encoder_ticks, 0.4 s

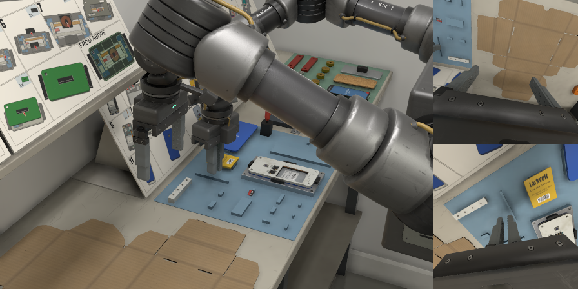R joints 99 13 -115 87 -68 10 -4, 559 -129 46, -1 0 -100, -22 -98 0, 10. L joints 120 17 -114 96 -73 27 167, 538 146 215, 0 0 -100, 0 100 0, 110. Torso joints 702. Base. Camera 17 1048 823, 36 -79 -49, -90 -43 4
3176,2194,740,3033,1276,2167,2008,10,3414,2239,754,3141,1221,2355,3952,110,702,0,0,2048

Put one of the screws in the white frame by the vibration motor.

3145,2096,723,2828,1278,2220,1973,10,3414,2238,754,3142,1221,2355,3954,110,702,0,0,2048
